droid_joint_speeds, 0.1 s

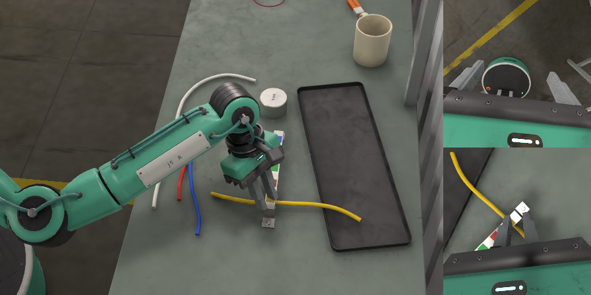R joints 60 62 -37 63 46 -99 -113, 616 -746 57, 6 -34 -94, -99 -17 -1, 20. L joints 99 11 -79 75 -85 104 -114, 633 -16 188, 0 0 -100, 0 -100 0, 110. Torso joints 533. Camera 121 -1349 1107, 36 54 -76, 80 -60 -4

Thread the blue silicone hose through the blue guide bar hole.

[-0.33, 0.32, 0.22, 0.55, 0.82, -0.43, 1.21, 0.82, 0.01, 0.00, 0.00, -0.01, 0.00, 0.01, 0.00, 0.00, -0.006]
